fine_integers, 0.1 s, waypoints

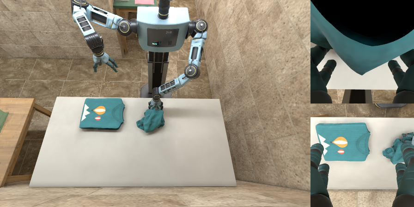R 302 -366 468, 0 0 -100, 0 100 0, 112, tips 19 -66 131, 19 66 131, -19 66 131, -19 -66 131. L 402 -33 42, 14 0 -99, -1 -100 0, 89, tips 19 53 131, 19 -52 131, -19 -52 131, -19 53 131. Base. Camera 884 -81 1226, -40 4 -91, 1 100 3
30168,-36625,46812,16,-31393,-28,11170,1857,-6584,13116,1857,6568,13122,-1857,6568,13122,-1857,-6569,13122,40184,-3277,4222,-31332,112,-2220,8921,1858,5296,13123,1857,-5244,13094,-1857,-5244,13094,-1857,5290,13102,0,0,0

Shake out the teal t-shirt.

30182,-36622,46743,15,-31403,-13,11170,1857,-6583,13117,1857,6567,13123,-1857,6567,13123,-1857,-6567,13123,40186,-3333,3210,-31339,129,-2233,8961,1858,5291,13115,1857,-5272,13090,-1857,-5272,13090,-1857,5270,13089,-10,-11,-10
